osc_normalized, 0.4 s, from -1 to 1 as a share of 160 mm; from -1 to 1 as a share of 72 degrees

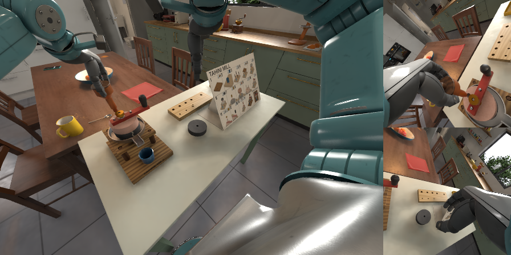R 453 -275 348, 0 0 -100, 81 -58 0, 40, tips 15 19 124, 21 73 125, 4 74 125. L 646 -42 286, 0 0 -100, -96 29 0, 46, tips 15 -14 124, 22 -74 125, 4 -76 125. Base. Camera 162 -48 494, 57 -41 -71, -59 -81 0

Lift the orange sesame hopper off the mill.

[0.169, 0.231, -0.120, 0.001, -0.001, -0.070, 0.17, 0.000, 0.000, 0.000, 0.000, 0.000, 0.000, 0.000, 0.000, 0.000, 0.066, 0.446, -0.110, 0.003, 0.000, -0.078, 0.36, 0.000, 0.000, 0.000, 0.000, 0.000, 0.000, 0.000, 0.000, 0.000, 0.000, 0.000, 0.000]
